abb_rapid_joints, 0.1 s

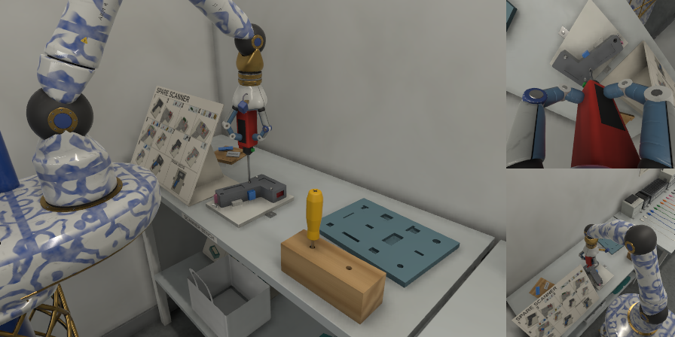R joints 10 24 2 109 4 48 -111, 483 -40 983, -1 8 -100, -18 98 8, 37, tips 0 -19 130, 27 13 131, -27 13 132. Torso joints 575. Base. Camera -73 -743 1303, 57 71 -42, 77 -64 -5
MoveAbsJ [9.8,24.0,2.4,109.2,4.3,48.2,-110.7], vmax, fine, tool0;
g_MoveTo 36.7;
Set_thumb [0.0,-18.8,130.4];
Set_index [27.1,13.0,131.3];
Set_middle [-27.3,13.1,132.0];
Set_torso [574.8];
Set_base [0.0,0.0,0.0];

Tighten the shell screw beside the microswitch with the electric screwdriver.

MoveAbsJ [9.5,24.6,2.2,109.6,4.0,47.4,-110.4], vmax, fine, tool0;
g_MoveTo 20.2;
Set_thumb [0.0,-4.7,119.6];
Set_index [-0.9,-0.6,112.4];
Set_middle [1.8,-0.6,112.1];
Set_base [0.0,0.2,0.0];
